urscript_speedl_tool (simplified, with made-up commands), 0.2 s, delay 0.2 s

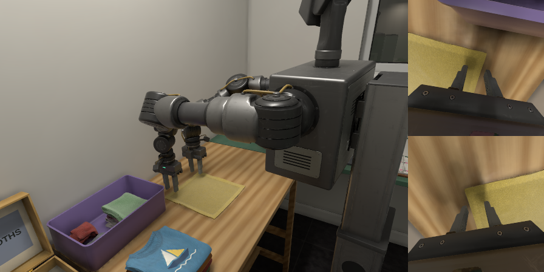R -63 625 1126, 6 100 -4, 82 -7 -57, 38. L -164 624 983, 6 100 -4, -82 7 57, 38. Base. Camera 662, -2 37 93, 100 4 0

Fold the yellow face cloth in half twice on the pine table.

right: speedl(in_tool([0.000, -0.003, 0.037, 0.00, 0.00, 0.00]), a=5)
right: rq_move(167)
left: speedl(in_tool([-0.001, 0.003, 0.041, 0.00, 0.00, 0.00]), a=5)
left: rq_move(166)
set_base([0.000, 0.000, 0.00])
